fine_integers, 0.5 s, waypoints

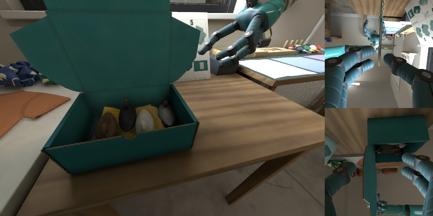R 462 -206 171, -1 77 -64, -100 -1 1, 70, tips 0 -44 145, 12 42 147, -12 43 147. L 484 142 308, 0 -94 -35, 100 1 -1, 14, tips 0 16 145, 12 -15 147, -12 -15 147. Base. Head -12 38. Camera 189 -18 237, 77 -16 -61, -21 -98 0
46231,-20648,17091,-17090,16936,8117,6991,0,-4439,14545,1152,4236,14671,-1152,4288,14659,48431,14240,30777,14599,14767,-10202,1359,0,1585,14533,1152,-1468,14681,-1151,-1500,14687,0,0,0,-2101,6617

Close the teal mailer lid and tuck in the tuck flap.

46228,-20647,17086,-17091,16937,8116,7048,0,-4499,14557,1152,4275,14673,-1152,4339,14659,48491,10152,30468,14697,14445,-9874,1321,0,1565,14522,1152,-1418,14635,-1151,-1458,14645,4,-4,-1,-2106,6607
